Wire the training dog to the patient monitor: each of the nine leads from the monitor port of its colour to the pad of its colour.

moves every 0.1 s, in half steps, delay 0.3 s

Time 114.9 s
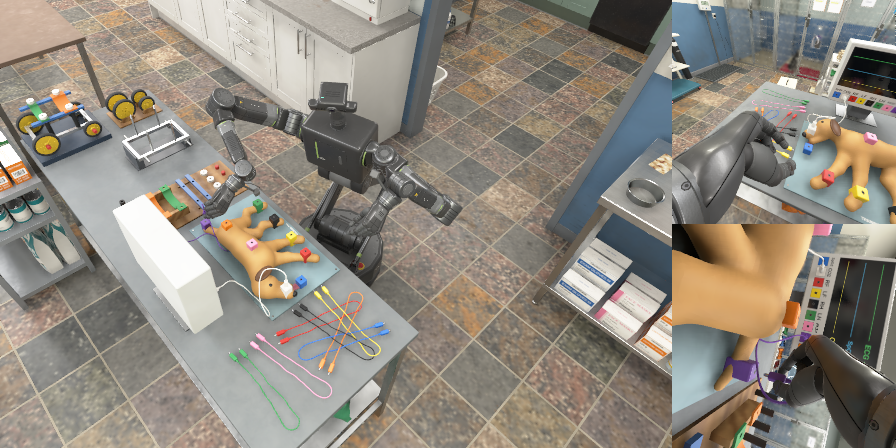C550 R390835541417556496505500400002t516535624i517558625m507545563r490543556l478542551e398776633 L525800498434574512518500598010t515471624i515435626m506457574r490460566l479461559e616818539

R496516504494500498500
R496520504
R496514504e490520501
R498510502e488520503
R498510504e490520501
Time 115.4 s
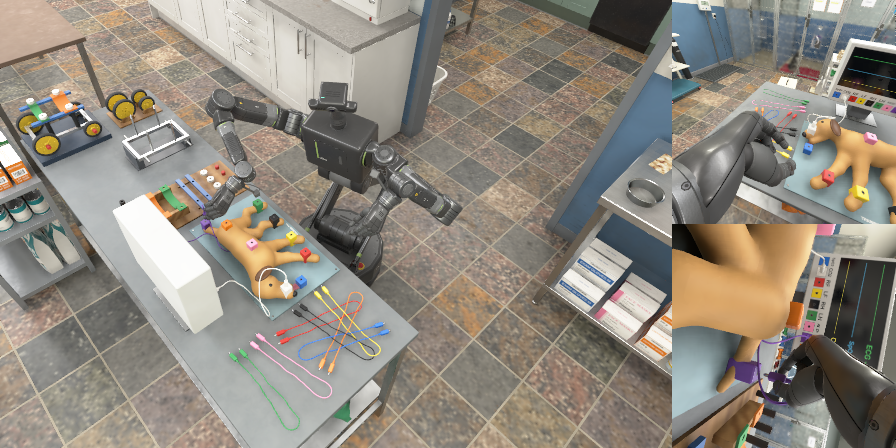C550 R390837541417556495505499400002t516535624i517558625m507545563r490543556l478542551e397778633 L525800498434574512518500598010t515471624i515435626m506457574r490460566l479461559e616818539

R498510504e494514498
R500510504
R498508504t501511497i501487495
Rt502514496i502485494
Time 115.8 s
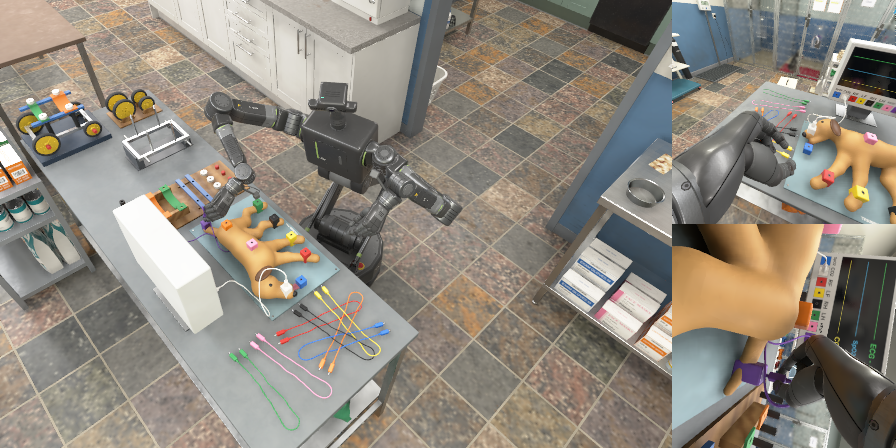C550 R389840541418557495505497400002t516535624i517558625m507545563r490543556l478542551e395781633 L525800498434574512518500598010t515471624i515435626m506457574r490460566l479461559e616818539

Rt503516495i503482493
Rt504519493i504481492
Rt504521491i504478490
R498506504t504524490i504475488
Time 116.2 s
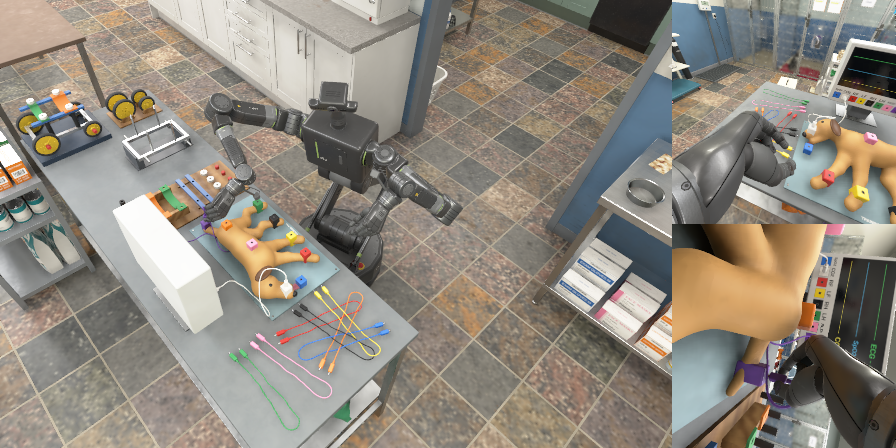C550 R389841541417556494505497400001t515535624i516558625m507545563r490543556l478542551e395782633 L525800498434574512518500598010t515471624i515435626m506457574r490460566l479461559e616818539

R498512506i502474487
R496514506
R495516508t506524490
R495518508
